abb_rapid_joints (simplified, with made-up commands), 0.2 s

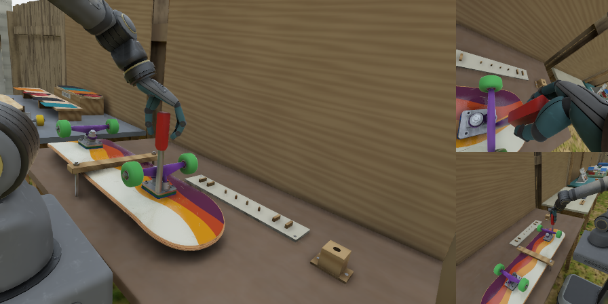R joints 20 -19 48 125 -24 59 84, 367 98 236, -2 0 -100, 71 -71 -1, 38, tips 13 14 105, 18 64 105, 4 64 105. Torso joints 585. Base. Camera 33 -398 377, 72 64 -28, 68 -72 14
MoveAbsJ [20.0,-18.6,48.3,125.3,-24.4,58.9,84.0], v10, fine, tool0;
g_MoveTo 38.1;
Set_thumb [12.9,13.7,104.6];
Set_index [18.1,64.3,105.4];
Set_middle [4.0,64.5,105.4];
Set_torso [584.7];
Set_base [0.0,0.0,0.0];

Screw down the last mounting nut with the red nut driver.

MoveAbsJ [0.9,-25.9,21.8,135.9,-13.4,36.9,38.0], v600, fine, tool0;
g_MoveTo 38.6;
Set_thumb [13.1,13.0,104.6];
Set_index [18.0,64.5,105.4];
Set_middle [4.0,64.6,105.4];
Set_base [0.0,0.1,0.0];
